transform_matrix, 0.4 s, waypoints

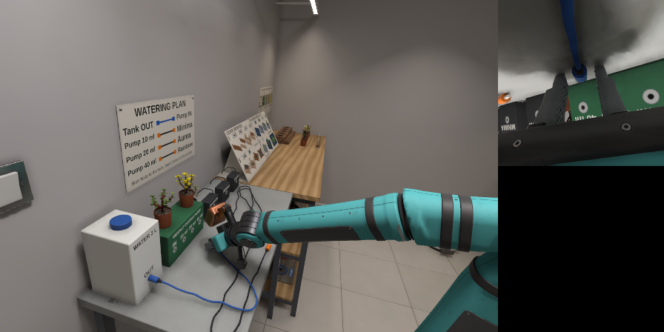R 509 -343 867, 54 -54 -64, 70 71 0, 32. Camera 435 368 1420, -4 -93 -35, -100 2 6
matrix: -0.459 0.702 0.545 0.509 0.452 0.713 -0.536 -0.343 -0.765 0.000 -0.645 0.867; gripper: 0.032

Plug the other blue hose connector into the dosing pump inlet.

matrix: -0.462 0.696 0.550 0.509 0.447 0.718 -0.534 -0.343 -0.767 -0.001 -0.642 0.866; gripper: 0.000
